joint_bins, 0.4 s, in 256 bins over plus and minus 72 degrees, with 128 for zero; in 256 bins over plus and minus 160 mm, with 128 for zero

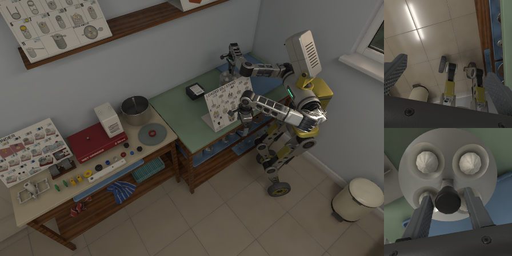R joints 100 -5 91 95 -99 -89 77, 362 -505 993, 0 0 -100, 23 -97 0, 44. L joints 132 34 -117 74 -58 99 -146, 490 231 1166, 0 0 -100, 0 -100 0, 110. Torso joints 402. Base. Camera 839 1038 2154, -6 -64 -76, -99 12 -3

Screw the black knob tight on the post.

133 128 134 128 123 134 46 102 128 128 128 129 128 128 128 255 129 128 128 128
